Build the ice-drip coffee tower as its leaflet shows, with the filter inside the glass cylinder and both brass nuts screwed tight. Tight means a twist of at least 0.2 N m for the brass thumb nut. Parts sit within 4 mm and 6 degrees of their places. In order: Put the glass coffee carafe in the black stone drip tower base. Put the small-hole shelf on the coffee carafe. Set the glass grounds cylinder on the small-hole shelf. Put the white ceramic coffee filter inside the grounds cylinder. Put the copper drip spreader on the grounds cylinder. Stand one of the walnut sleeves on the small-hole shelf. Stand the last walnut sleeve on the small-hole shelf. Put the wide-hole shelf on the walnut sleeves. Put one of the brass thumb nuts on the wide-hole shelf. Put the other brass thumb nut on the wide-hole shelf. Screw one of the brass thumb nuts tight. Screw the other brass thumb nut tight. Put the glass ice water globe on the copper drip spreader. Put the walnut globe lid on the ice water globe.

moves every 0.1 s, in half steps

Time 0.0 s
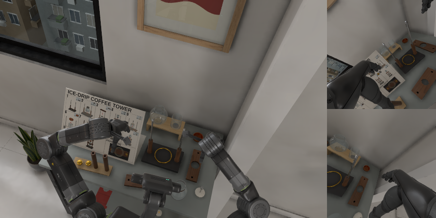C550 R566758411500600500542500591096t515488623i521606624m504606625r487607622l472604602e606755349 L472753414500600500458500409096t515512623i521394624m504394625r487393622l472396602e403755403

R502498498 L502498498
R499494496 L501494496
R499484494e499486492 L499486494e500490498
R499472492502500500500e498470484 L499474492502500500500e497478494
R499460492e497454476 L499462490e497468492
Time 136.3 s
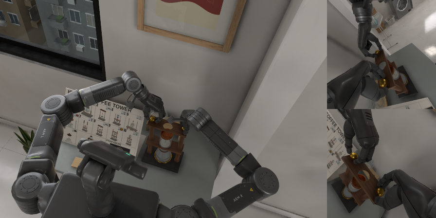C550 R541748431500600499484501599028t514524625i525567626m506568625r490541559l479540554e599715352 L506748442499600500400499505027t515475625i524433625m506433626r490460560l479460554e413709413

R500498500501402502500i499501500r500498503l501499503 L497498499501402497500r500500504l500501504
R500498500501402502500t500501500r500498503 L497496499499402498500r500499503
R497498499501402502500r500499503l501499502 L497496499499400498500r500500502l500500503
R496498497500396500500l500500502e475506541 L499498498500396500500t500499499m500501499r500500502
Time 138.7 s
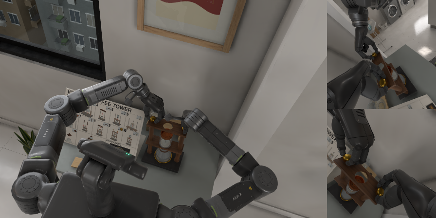C550 R542748431499600500515501599019t514529625i524562626m506563625r491541558l479541552e597715356 L506748442499600500406499535019t516472624i524437625m506437625r491459558l479460552e420710413

R497496499501558497500t500499500i500501500m500501500 L496496497500558500500t500501500i500499500m500499500
R497496499499528498500t500499500i500502500m500502500 L498496496501528502500t500501500i500498500m500498500
Rt501499500i500503500m500502500 Lt500502500i500498500m500497500
Rt501499500i500503500m500503500 L497498499502502499500i500498500
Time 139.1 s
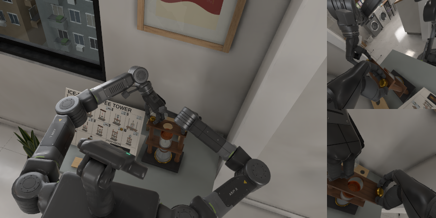C550 R542748432500600500540500592024t513526625i524564626m506565626r491540559l479540553e593715361 L506748442500600500419500558024t516474624i524435625m506435625r491460559l479460554e428710413

R496498497t501497500i500503500m500503500 L497498499t500501500
Rt501497500
Rt501499500i500503500r500500501l500500501 Li500498500m500499500r500500502l500500501
Rt501501500i500502500r500500503l500500503 Lt499500500r500500503l500500503
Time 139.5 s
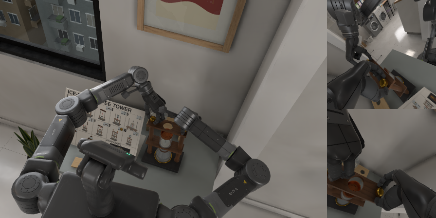C550 R542748432500600500540500592029t514523625i524568626m506568626r491540559l478540553e593715361 L506748442500600500419500559026t516475624i524434625m506433625r491460560l479460554e428710413

Rt501502499i499501499r500500504l500500504 Lr499500504
R498498496 Lr499500504l500500503
Rl501499503 Lr500500502
Rr500500502l500500502 Lr500500502l500500502
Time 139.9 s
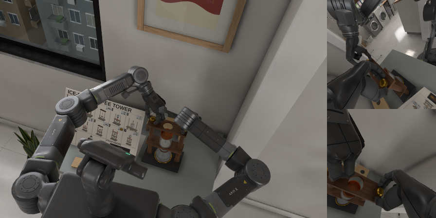C550 R542748431500600500540500592028t515525624i523569625m506568626r491540563l479539558e593715360 L506748442500600500419500559027t515475624i524432626m506432625r490460564l478460558e428710413

Lr500500502
Ri500499500r499500502l500500501
Ll501501501
R496498497500490500500r500501501 L496498497500490500500
R496498497500476500500 L497498499500474500500
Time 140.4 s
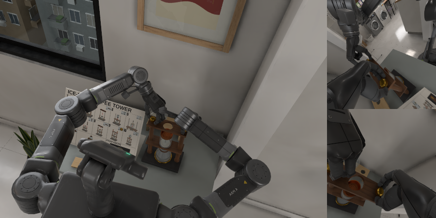C550 R542748431500600500537500593027t515525624i523568625m506568626r490540565l479539559e593715360 L506748442500600500417500556027t515475624i524432626m506432625r490460566l479461560e427710413

R496498497500446500500 L497498499500444500500
R496498497500414500500 L497498499500414500500
R499498498500396500500 L496498497499396498500e412488503
R499496498503394501500e523494460 L496498497499394498500
